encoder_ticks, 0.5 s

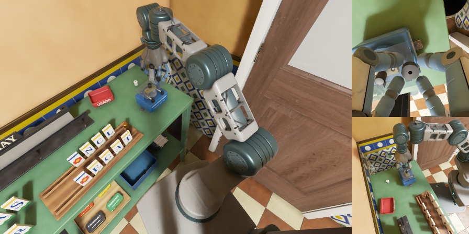R joints 88 -94 43 48 3 89 137, 556 -114 120, 0 0 -100, -70 -72 0, 35, tips 0 -27 157, 27 0 157, 0 26 157, -27 0 157. Torso joints 514. Base. Camera 2 125 637, 50 -31 -81, -52 -85 0
3044,976,2540,2595,2087,3060,3611,35,0,-27,157,27,0,157,0,26,157,-27,0,157,514,0,0,2048

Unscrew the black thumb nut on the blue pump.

3030,947,2561,2554,2408,3078,3734,25,0,-22,157,22,0,157,0,21,157,-23,0,157,512,0,0,2048
